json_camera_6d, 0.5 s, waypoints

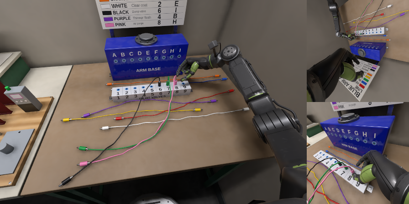R 130 -122 666, -63 69 35, -39 -67 63, 15, tips 15 26 124, 15 68 125, 6 43 74, -10 40 66, -22 40 59. L -247 -361 345, -12 -20 97, -80 -56 -22, 14, tips 15 -26 125, 15 -67 125, 6 -44 75, -10 -40 66, -21 -39 59. Base. Head -8 49. Camera 504, 0 -66 -75
{"right": {"position": [0.130, -0.122, 0.666], "rotation": [-0.670, -0.262, -0.695, -0.392, -0.670, 0.631], "gripper": 0.015, "thumb": [0.015, 0.026, 0.124], "index": [0.015, 0.068, 0.125], "middle": [0.006, 0.043, 0.074], "ring": [-0.010, 0.040, 0.066], "little": [-0.022, 0.040, 0.059]}, "left": {"position": [-0.247, -0.361, 0.345], "rotation": [-0.592, 0.801, 0.093, -0.797, -0.563, -0.220], "gripper": 0.014, "thumb": [0.015, -0.026, 0.125], "index": [0.015, -0.067, 0.125], "middle": [0.006, -0.044, 0.075], "ring": [-0.010, -0.040, 0.066], "little": [-0.021, -0.039, 0.059]}, "base": [0.000, 0.000, 0.000], "head": [-0.140, 0.847]}

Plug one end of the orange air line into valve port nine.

{"right": {"position": [0.199, -0.156, 0.676], "rotation": [-0.833, -0.131, -0.538, -0.322, -0.675, 0.663], "gripper": 0.014, "thumb": [0.015, 0.025, 0.124], "index": [0.015, 0.067, 0.125], "middle": [0.006, 0.043, 0.073], "ring": [-0.010, 0.040, 0.066], "little": [-0.022, 0.040, 0.059]}, "left": {"position": [-0.246, -0.361, 0.345], "rotation": [-0.592, 0.801, 0.093, -0.796, -0.563, -0.220], "gripper": 0.014, "thumb": [0.015, -0.026, 0.124], "index": [0.015, -0.067, 0.126], "middle": [0.006, -0.044, 0.074], "ring": [-0.010, -0.040, 0.066], "little": [-0.021, -0.039, 0.060]}, "base": [0.000, 0.000, 0.000], "head": [-0.140, 0.847]}
